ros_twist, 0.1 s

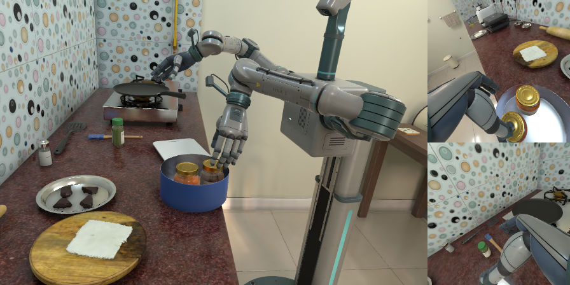R 591 -217 266, 63 42 -65, 47 -87 -11, 93, tips 15 -10 122, 21 103 119, 4 105 123, -13 105 119, -28 102 98. L 499 238 154, 25 -20 -95, -20 -97 15, 74, tips 15 -3 122, 21 -92 122, 4 -92 123, -13 -92 119, -28 -93 103. Camera 727 994 501, -26 -89 -37, -97 25 7

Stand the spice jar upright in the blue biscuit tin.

right_twist: {linear: {x: 0.153, y: 0.005, z: -0.108}, angular: {x: -0.45, y: 0.38, z: 0.28}}
right_gripper: {position: 0.093}
right_thumb: {thumb_x: 0.000, thumb_y: 0.000, thumb_z: 0.000}
right_index: {index_x: 0.000, index_y: 0.000, index_z: 0.000}
right_middle: {middle_x: 0.000, middle_y: 0.000, middle_z: 0.000}
right_ring: {ring_x: 0.000, ring_y: 0.000, ring_z: 0.000}
right_little: {little_x: 0.000, little_y: 0.000, little_z: 0.000}
left_twist: {linear: {x: 0.014, y: 0.080, z: 0.009}, angular: {x: -0.36, y: 0.17, z: 0.54}}
left_gripper: {position: 0.074}
left_thumb: {thumb_x: 0.000, thumb_y: 0.000, thumb_z: 0.000}
left_index: {index_x: 0.000, index_y: 0.000, index_z: 0.000}
left_middle: {middle_x: 0.000, middle_y: 0.000, middle_z: 0.000}
left_ring: {ring_x: 0.000, ring_y: 0.000, ring_z: 0.000}
left_little: {little_x: 0.000, little_y: 0.000, little_z: 0.000}
